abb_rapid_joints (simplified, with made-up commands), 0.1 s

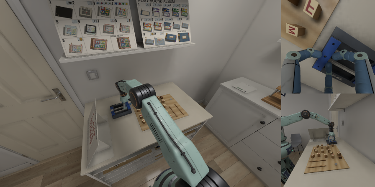R joints -7 61 53 -7 62 -79, 659 62 38, -1 -10 -100, 0 100 -10, 27, tips 0 -26 134, 16 11 131, -16 11 131. Torso joints 311. Base. Camera 47 178 722, 70 -29 -65, -39 -92 0
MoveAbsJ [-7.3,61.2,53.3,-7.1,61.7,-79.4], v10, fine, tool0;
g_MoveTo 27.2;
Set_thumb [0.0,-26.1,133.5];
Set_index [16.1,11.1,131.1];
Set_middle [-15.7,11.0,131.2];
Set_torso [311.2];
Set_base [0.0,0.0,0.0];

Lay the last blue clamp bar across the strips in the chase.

MoveAbsJ [-7.3,61.7,53.2,-7.1,61.3,-79.3], v40, fine, tool0;
g_MoveTo 12.4;
Set_thumb [0.0,-21.6,130.6];
Set_index [15.2,9.1,130.3];
Set_middle [-14.4,8.2,129.9];
Set_base [-0.1,0.0,0.0];
